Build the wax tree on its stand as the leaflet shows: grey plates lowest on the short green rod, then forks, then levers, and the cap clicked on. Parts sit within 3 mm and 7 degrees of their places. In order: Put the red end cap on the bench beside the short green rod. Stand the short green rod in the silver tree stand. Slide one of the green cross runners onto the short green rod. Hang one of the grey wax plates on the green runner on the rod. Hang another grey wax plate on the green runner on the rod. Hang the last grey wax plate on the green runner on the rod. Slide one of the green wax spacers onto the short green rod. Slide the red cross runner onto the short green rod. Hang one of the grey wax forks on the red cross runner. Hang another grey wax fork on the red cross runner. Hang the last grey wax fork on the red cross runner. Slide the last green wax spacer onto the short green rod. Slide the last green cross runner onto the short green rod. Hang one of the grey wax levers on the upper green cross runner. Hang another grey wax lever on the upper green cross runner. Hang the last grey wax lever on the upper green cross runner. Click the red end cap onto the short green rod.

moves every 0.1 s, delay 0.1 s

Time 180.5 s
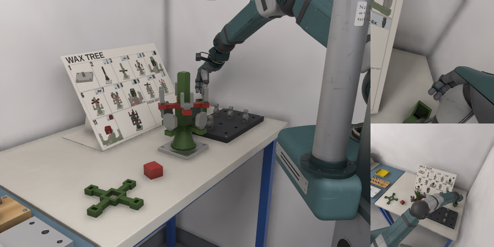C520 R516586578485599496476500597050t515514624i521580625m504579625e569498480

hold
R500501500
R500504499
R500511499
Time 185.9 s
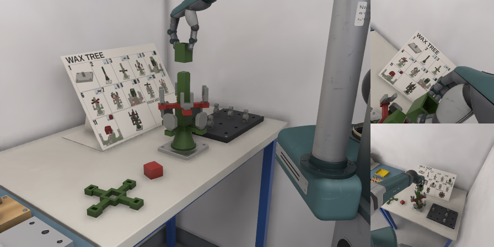C520 R499530489498600501422498562032t515523624i521570625m504570626e591456421

R499506489
R499509495
R499507498
R499505499
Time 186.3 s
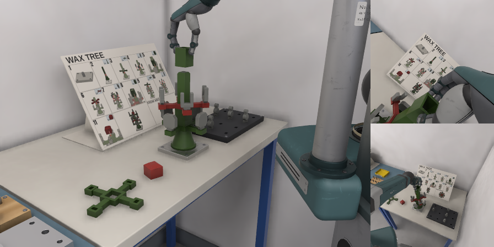C520 R499533485499600500420499560032t515523624i521570625m504570626e593456419

hold
R500501500
hold
hold
R500503500501499500500
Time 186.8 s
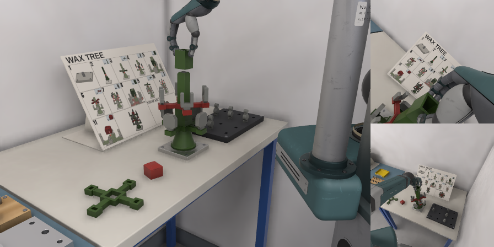C520 R499533485499600500420499560032t515523624i521570625m504570626e592456420

R500506500502498500500
R500507500502498500500t500508499m500496499
R500507500
R500506500
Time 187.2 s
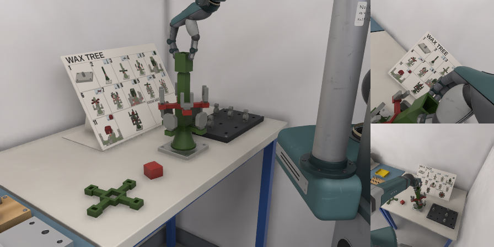C520 R498536485499600502419498558032t515523624i521570625m504570626e592456420

R500507500
R501509500
R501513500
R500517500499501500500
